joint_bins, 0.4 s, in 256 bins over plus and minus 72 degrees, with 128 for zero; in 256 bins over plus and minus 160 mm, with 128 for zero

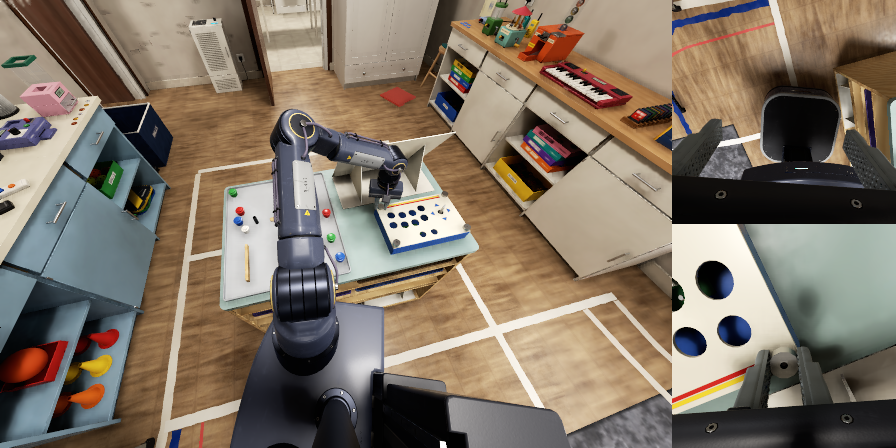R joints 75 48 -67 90 65 63 113, -128 -623 70, 0 0 -100, 100 1 0, 23. L joints -23 17 2 87 -19 86 28, 425 131 376, 0 0 -100, 0 -100 0, 110. Torso joints 474. Base. Head -83 57. Camera -21 -72 755, 7 -55 -83, -99 -12 0

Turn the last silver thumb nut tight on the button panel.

125 133 120 128 134 133 189 79 128 128 128 128 128 128 128 255 127 128 128 128 128 128
